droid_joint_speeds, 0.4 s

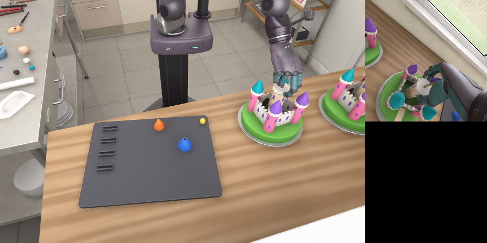R joints -44 28 -17 84 -6 32 24, 584 305 167, 1 3 -100, 98 20 2, 45, tips 15 13 125, 24 72 126, 6 74 125, -10 42 56, -22 42 51. Torso joints 657. Camera 1131 -51 678, -65 5 -76, 9 100 -1

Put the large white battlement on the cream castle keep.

[0.00, 0.01, 0.00, -0.01, 0.00, -0.01, 0.00, 0.69, -0.002, -0.005, 0.002, 0.000, 0.006, 0.001, 0.000, 0.004, 0.000, 0.000, 0.000, 0.000, 0.000, 0.000, 0.000, 0.000]
